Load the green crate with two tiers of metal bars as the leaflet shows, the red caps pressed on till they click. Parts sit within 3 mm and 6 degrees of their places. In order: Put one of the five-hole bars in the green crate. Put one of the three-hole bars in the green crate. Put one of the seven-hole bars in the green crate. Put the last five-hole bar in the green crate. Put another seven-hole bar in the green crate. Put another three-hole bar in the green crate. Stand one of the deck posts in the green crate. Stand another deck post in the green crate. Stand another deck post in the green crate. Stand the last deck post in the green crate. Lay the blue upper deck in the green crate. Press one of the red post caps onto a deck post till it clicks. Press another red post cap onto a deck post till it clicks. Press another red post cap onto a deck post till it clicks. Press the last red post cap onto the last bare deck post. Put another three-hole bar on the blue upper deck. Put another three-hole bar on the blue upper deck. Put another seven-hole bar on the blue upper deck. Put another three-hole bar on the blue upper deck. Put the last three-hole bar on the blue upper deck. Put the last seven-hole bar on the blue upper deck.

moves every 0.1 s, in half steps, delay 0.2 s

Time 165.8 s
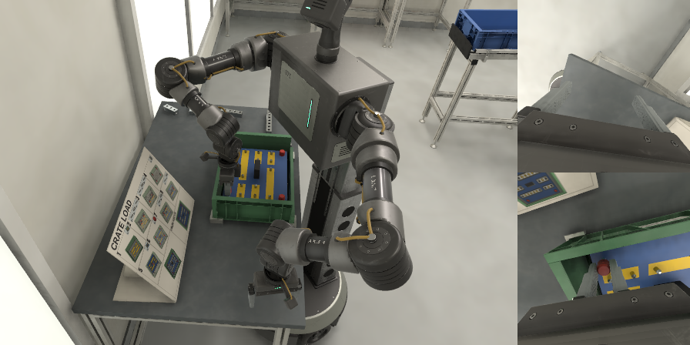C543 R488750489500600501505499600022e443652518 L526747381500600500401500485110e568645351

hold
R499504502
R499508502498502499500
R499512502
R497516501
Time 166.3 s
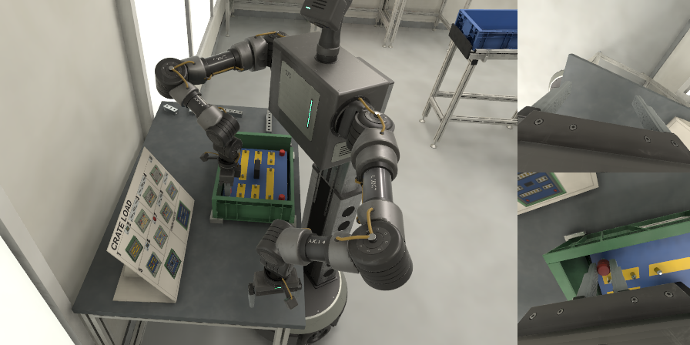C543 R488750490500600500505500600022e443653518 L526747381500600500401500485110e568645351

R500518500
R501518498
R500516500
R500510500
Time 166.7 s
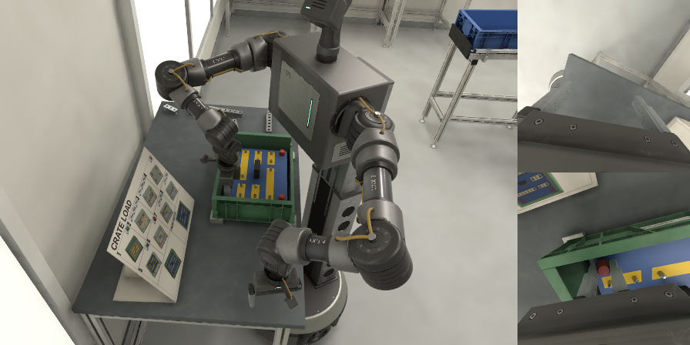C543 R488754490500600500506500600022e443657519 L526747381500600500401500485110e568645351

hold
hold
R499510502500500500500
hold
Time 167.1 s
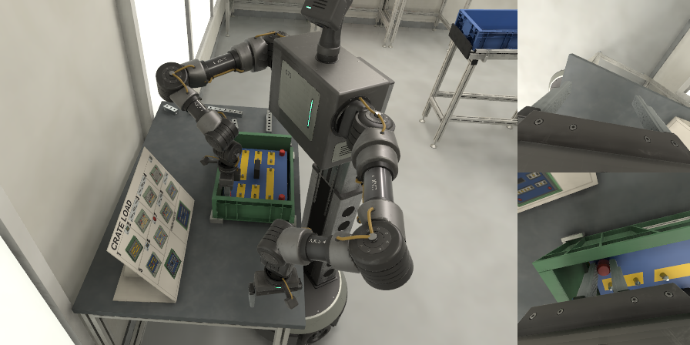C543 R488755489500600499506501600022e443657519 L526747381500600500401500485110e568645351

hold
R499506502
R499502502500500500515
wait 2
R502500501
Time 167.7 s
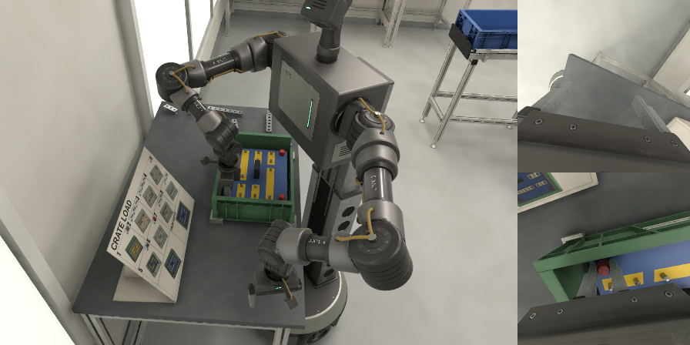C543 R488755490500600499506501600030e443657519 L526747381500600500401500485110e568645351

R502496501
R499488502
R498478504
R497458507502502501500
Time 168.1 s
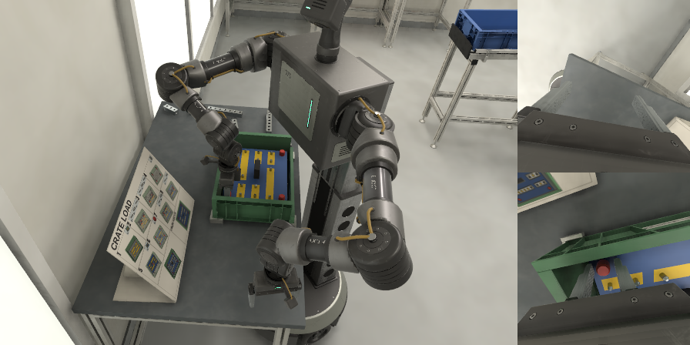C543 R488754490500600499506501600037e443656519 L526747381500600500401500485110e568645351

R493440512502506501500
R489430521500510500500e487430521 Le498500499
R485430531501512498500
R478448543501516498500
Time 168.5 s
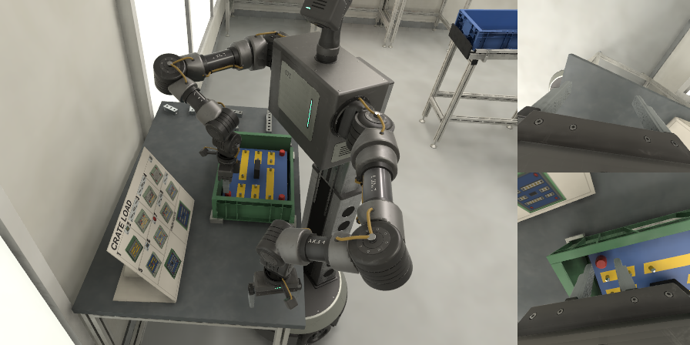C543 R487742492499600500510500599037e441646521 L526747381500600500401500485110e568645351

R472468553500520500500
R462486571500528500500
R454500585500534500500
R450508596500538500500
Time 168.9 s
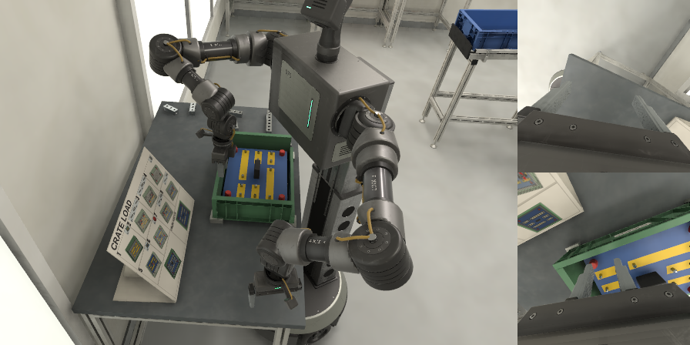C543 R481734503500600500525500597037e436638534 L526747381500600500401500485110e568645351

R448510600500538500500e481506632
R450510603503540499500e488500640
R449508598502538501500
R448510600500538500500
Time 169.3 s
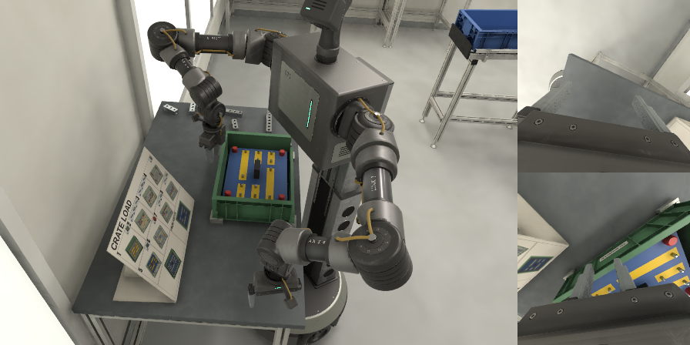C543 R471736524500600500551500586037e432640562 L526747381500600500401500485110e568646351

R450516601500540500500
R448516600500540500500
R447516599502538501500
R448518600502540501500
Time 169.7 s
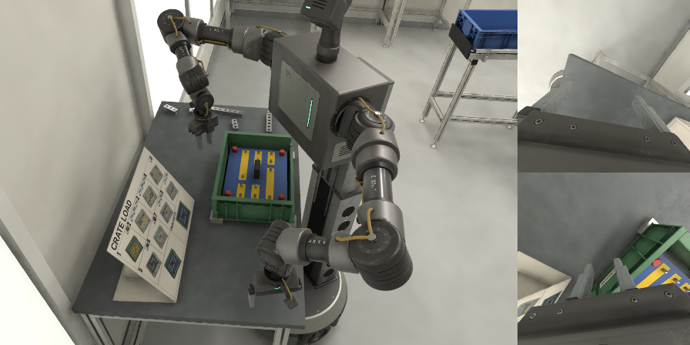C543 R460739545500600499573500568037e437642594 L526747381500600500401500485110e568645351

R449518598500540500540
R449518598500540500540
R447518597501538503540
R447518597501538503540
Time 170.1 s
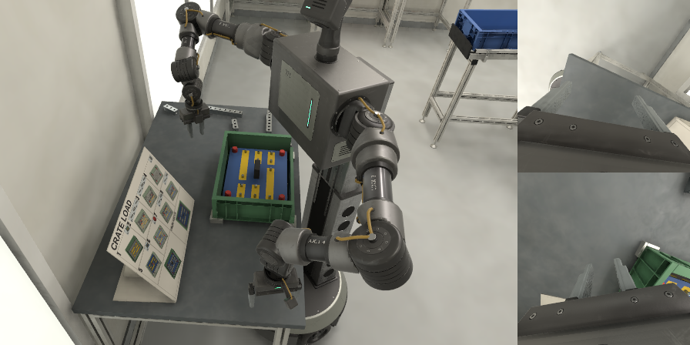C543 R449743566501600500590500544045e451645620 L526747381500600500401500485110e568645351

R447518599502540501531
R449518598500540500500
R449518598500538500500
R449518598502538501500
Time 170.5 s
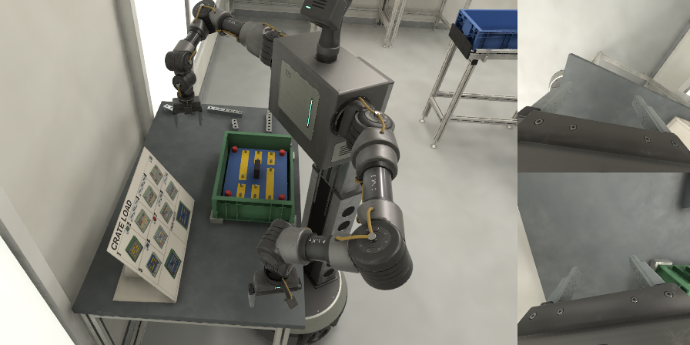C543 R438747587500600500599500516091e464647633 L526747381500600500401500485110e568645351

R448518600502540501500
R448518600501540503500
R447518599499540502500
R447518597500538500500
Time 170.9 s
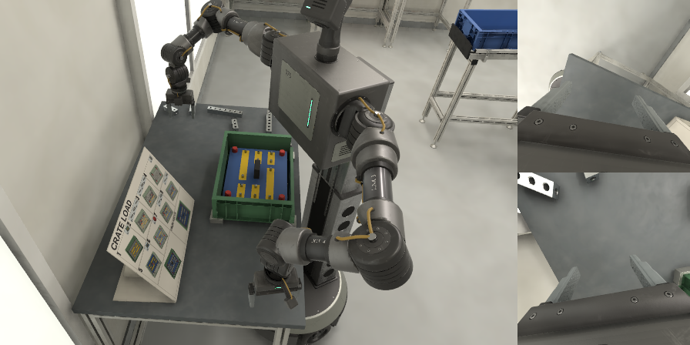C543 R428751609500600500599500488091e470649638 L526747381500600500401500485110e568645351

R447518597502540501500
R449516594502538501500
R450516592502538501500
R456516581502532501500
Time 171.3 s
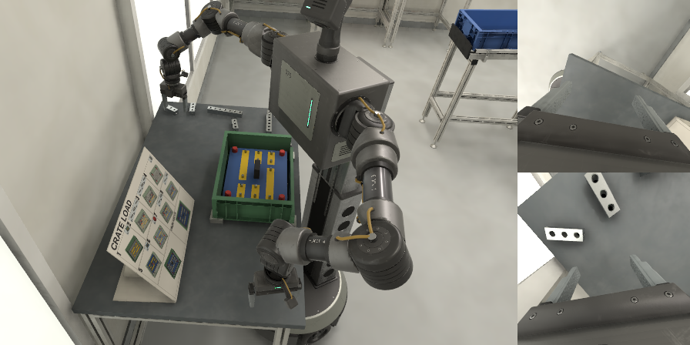C543 R417754629501600500592499460091e467650636 L526747381500600500401500485110e568645351

R464514567501526503500
R475508546501518503500
R487504527502512501500
R494502510
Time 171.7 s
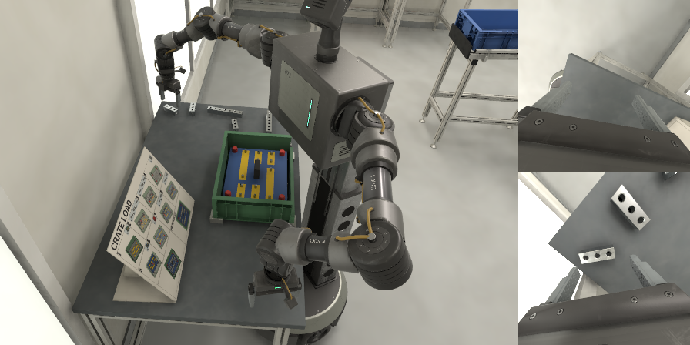C543 R410757644500600500582500443091e461654630 L526747381500600500401500485110e568645351

hold
hold
hold
R500506500
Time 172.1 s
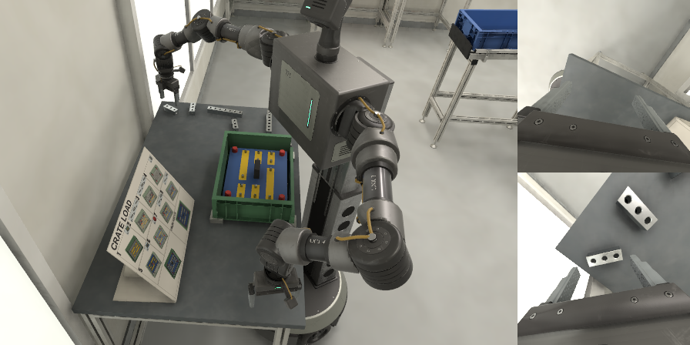C543 R409757645500600500581500441091e460655629 L526747381500600500401500485110e568645351

R500514500
R501526498
R501538498
R501544498498498499500
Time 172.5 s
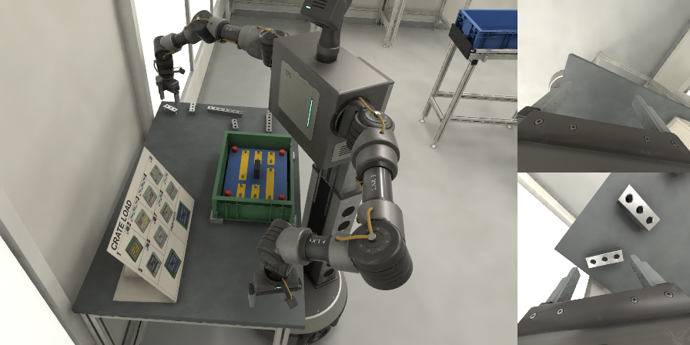C543 R409760645500600500581500441091e459657628 L526747381500600500401500485110e568645351

R501542498
R501532498
R502520501
R502508501
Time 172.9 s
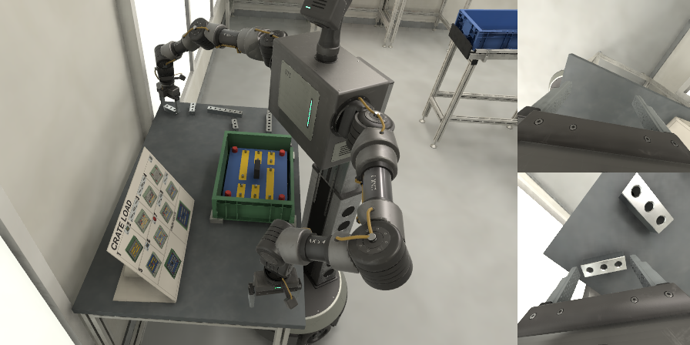C543 R409769645500600500581499442091e457663624 L526747381500600500401500485110e568645351

hold
hold
R500500500500500500460
R500500500500500500460
R500500500500500500460
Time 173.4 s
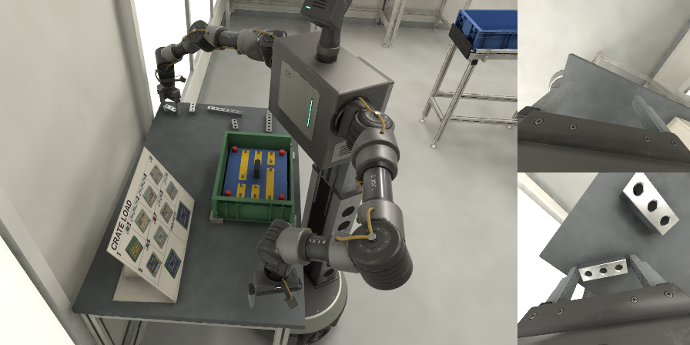C543 R409770645500600500581500442091e457664624 L526747381500600500401500485110e568645351

R500498500500500500460
R500498500500500500490
R500500500500500500490
R500498500500500500490
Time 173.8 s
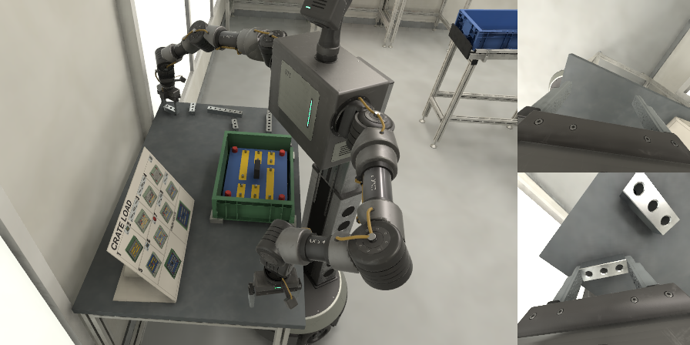C543 R409770645500600500581499442075e457664624 L526747381500600500401500485110e568645351

R500490500
R500480500
R500466500
R502454501
R502458501
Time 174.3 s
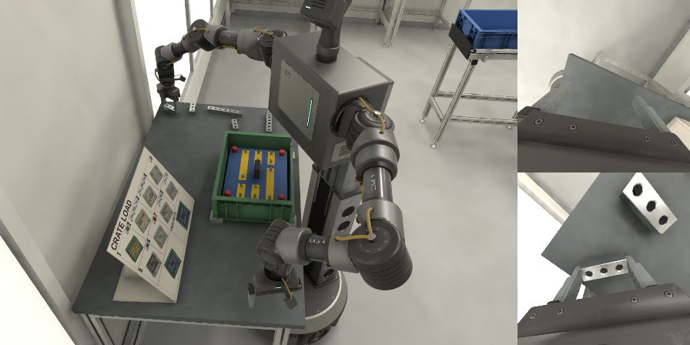C543 R409767645500600500581500442075e458661626 L526747381500600500401500485110e568645351

R501472498
R501488498
R498496499
hold
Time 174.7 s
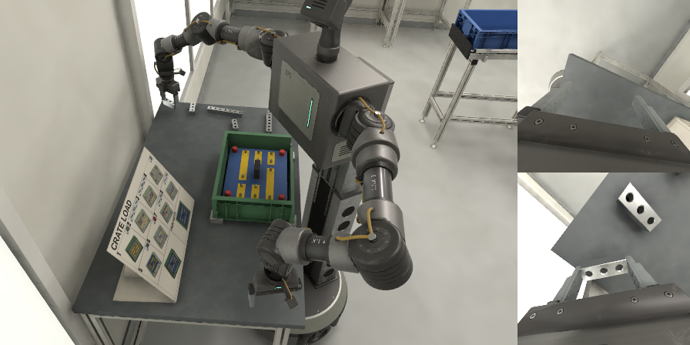C543 R409760645500600500581500442075e460657628 L526747381500600500401500485110e568645351

hold
R504496491502496501500
R506494479501492503500
R510490459499486502500
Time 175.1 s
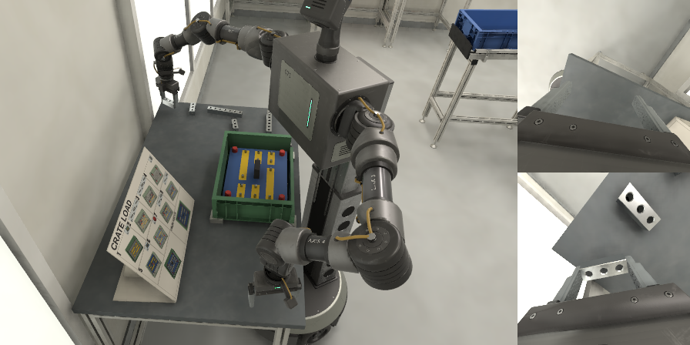C543 R409760645500600500581499442075e459657628 L526747381500600500401500485110e568645351

R515486441500480500500
R522482420500472500500
R528480405498468499500e513476516
R533478397498464499500
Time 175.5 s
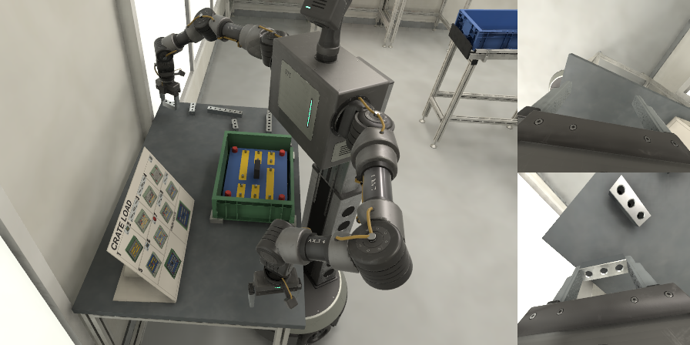C543 R411758635499600500588501452075e464653632 L526747381500600500401500485110e568645351

R535478398501464498500
R538478397501462498500
R538478397498462499500
R540478397498462499500
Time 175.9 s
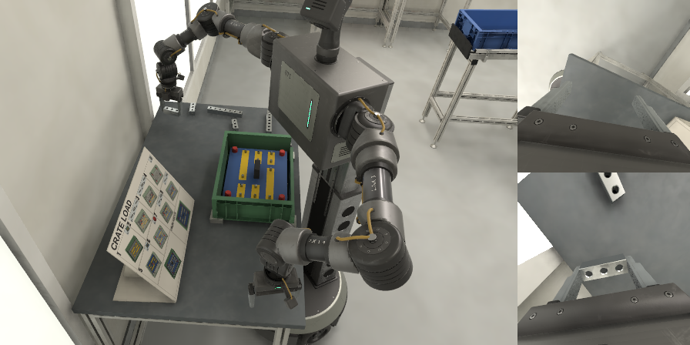C543 R418754614499600501597501476075e465650634 L526747381500600500401500485110e568646351

R542478398498462499500
R545480400501462498500e470490473
R547478400501462498500e466490467
R550478404500462500500e462490461
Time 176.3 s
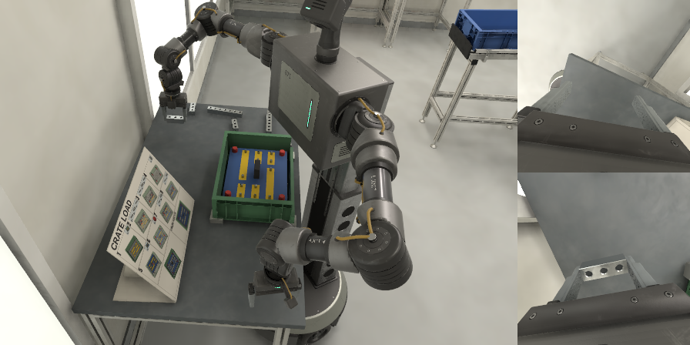C543 R426749592499600500600501504075e461649630 L526747381500600500401500485110e568646351

R553480403498462499500
R554478405499462497500
R556478406501462498500
R559478408500462500500
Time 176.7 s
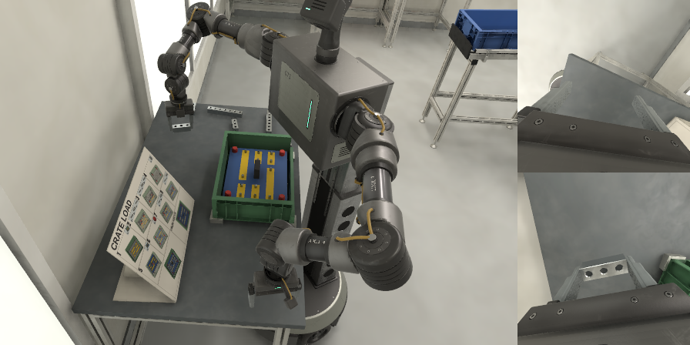C543 R437745571499600500595501532075e452647621 L526747381500600500401500485110e568646351

R561480408500462500500
R562480411499462497500e449490403
R564478412501462498500e450484389
R566478412500462500500e456486380 Le496498498
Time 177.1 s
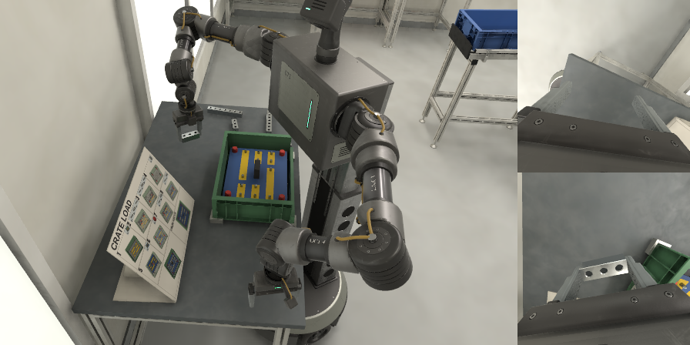C543 R449740552499600500582500557075e441646603 L526747381500600500401500485110e568646351

R568480413498462499500e465478365
R571484417499462497500e475472356
R573484417500462500500e485476347
R576490419500462500500e497490343
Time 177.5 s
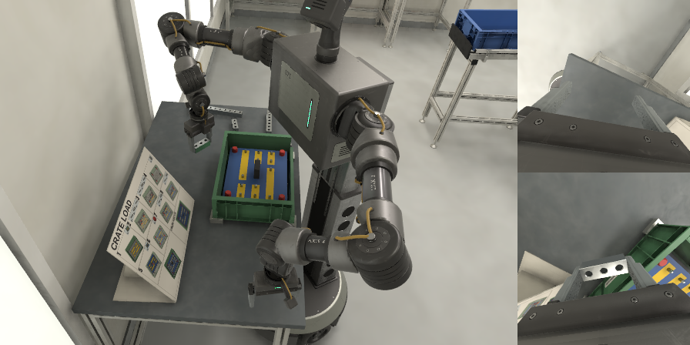C543 R463736533500600500563500578075e433641575 L526747381500600500401500485110e568645351

R576492419500462500500
R580496420501462498500e526490342
R580500425499464497500e543482347
R580502427498464499500e549486358
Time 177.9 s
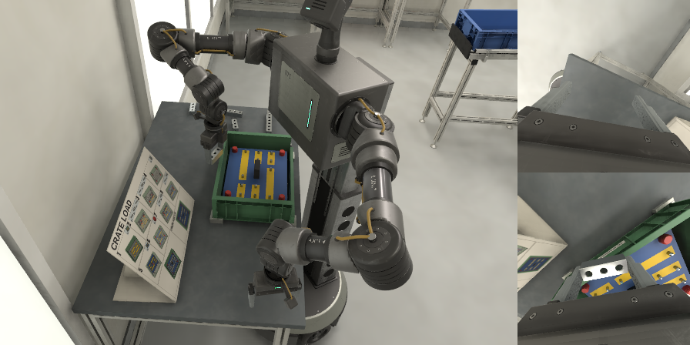C543 R478734516499600500539500592075e434639541 L526747381500600500401500485110e568645351

R574506435500466500500
R560518449500474500500
R543530464498480499500
R529544477498488499500
